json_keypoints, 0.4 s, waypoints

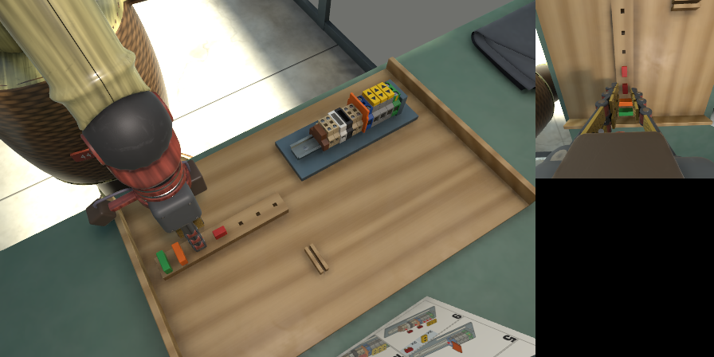R 474 171 76, 0 1 -100, 98 19 1, 24. Camera 738 235 644, -48 12 -87, 33 94 -5
{"arm": {"points": [473.4, 169.7, 196.3, 452.4, 166.3, 76.2, 495.3, 174.8, 76.4]}}

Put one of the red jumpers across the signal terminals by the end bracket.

{"arm": {"points": [474.8, 169.7, 175.0, 453.8, 166.2, 54.9, 496.8, 174.7, 55.1]}}
